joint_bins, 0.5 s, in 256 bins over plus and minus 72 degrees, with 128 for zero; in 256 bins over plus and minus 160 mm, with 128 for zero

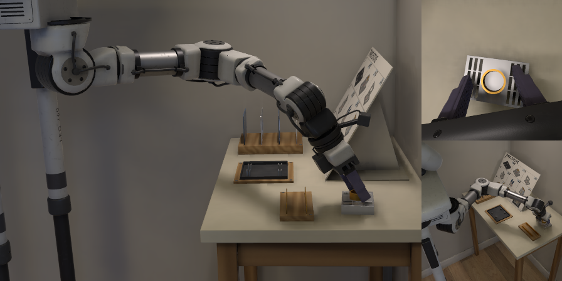R joints -46 88 98 98 -58 -75 100, 863 14 37, 46 18 -87, 37 -93 0, 57. Torso joints 621. Base. Camera 893 -1410 495, -23 95 -24, 97 22 -5

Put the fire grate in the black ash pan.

128 128 128 128 128 128 128 40 128 128 128 128
